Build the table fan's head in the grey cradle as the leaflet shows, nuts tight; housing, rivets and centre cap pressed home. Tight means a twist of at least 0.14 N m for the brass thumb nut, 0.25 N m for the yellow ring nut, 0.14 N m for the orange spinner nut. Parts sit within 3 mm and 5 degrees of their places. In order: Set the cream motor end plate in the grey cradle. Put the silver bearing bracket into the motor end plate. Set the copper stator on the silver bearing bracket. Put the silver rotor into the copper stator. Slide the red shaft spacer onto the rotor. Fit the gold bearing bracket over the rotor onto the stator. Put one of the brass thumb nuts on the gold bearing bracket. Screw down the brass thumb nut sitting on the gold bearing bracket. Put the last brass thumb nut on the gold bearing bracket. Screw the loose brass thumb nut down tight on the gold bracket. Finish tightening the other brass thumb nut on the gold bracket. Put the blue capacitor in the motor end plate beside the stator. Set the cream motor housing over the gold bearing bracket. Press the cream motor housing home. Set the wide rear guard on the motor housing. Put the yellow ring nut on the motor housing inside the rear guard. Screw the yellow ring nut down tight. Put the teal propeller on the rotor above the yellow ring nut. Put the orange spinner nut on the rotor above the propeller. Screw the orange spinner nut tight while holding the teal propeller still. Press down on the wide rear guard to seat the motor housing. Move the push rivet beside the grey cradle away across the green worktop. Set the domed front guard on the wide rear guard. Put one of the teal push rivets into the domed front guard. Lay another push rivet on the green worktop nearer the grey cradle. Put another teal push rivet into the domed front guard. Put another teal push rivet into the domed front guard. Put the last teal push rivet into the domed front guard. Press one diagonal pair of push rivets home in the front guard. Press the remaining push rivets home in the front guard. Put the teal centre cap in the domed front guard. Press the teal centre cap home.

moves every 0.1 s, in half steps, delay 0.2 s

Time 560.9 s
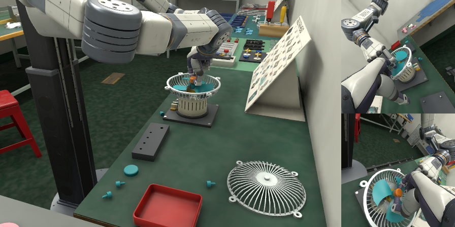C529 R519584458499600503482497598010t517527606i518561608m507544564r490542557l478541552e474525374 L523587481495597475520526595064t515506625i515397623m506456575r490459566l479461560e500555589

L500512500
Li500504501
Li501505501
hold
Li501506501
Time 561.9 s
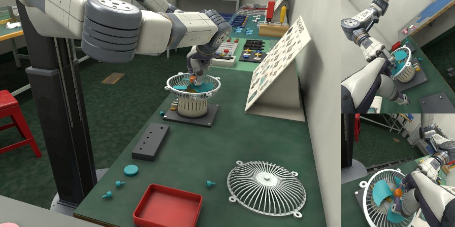C529 R519584458500600501483499598010t516528607i518561608m507544564r490543557l478541552e474525374 L522587481494596472520528594063t515506625i515398625m506456575r490459566l479461560e499555590

R504508496500582500500 L498512498
R504508496500580500500 L494512497i503508502
R500502500500470500500e513506513
Li503506502
R500500502502448502500
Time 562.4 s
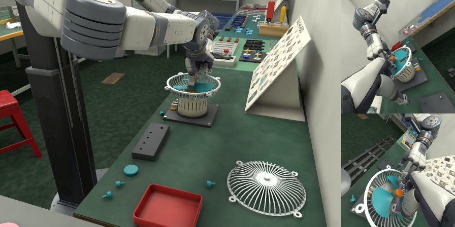C529 R519584458501600500535500594010t516528606i518561607m507545563r490543556l478541551e468522368 L523588481494596472519529594062t515506625i514401625m506456575r490459566l479461560e499555590

hold
hold
hold
Rt500502499i501495498 Li499506501
Rt500501499i500498499
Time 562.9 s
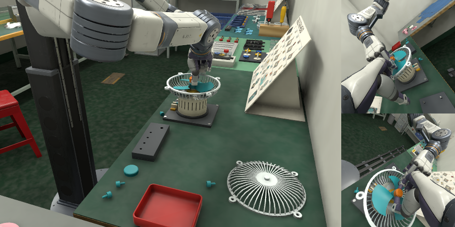C529 R519584458500600500508500600010t516528607i518561608m507545563r490543556l478541551e471523371 L523588481494596472520529594062t515506625i517401626m506456575r490459566l479461560e499555590

Rt500499500i500501500
Rt500496501i500503500
Rt499494500i499505500 Li499506501
Rt500493501i499509500m500499505r500498504l500499501 Li499506500
Rt501499499i499510499m500500506r500499504l501498505
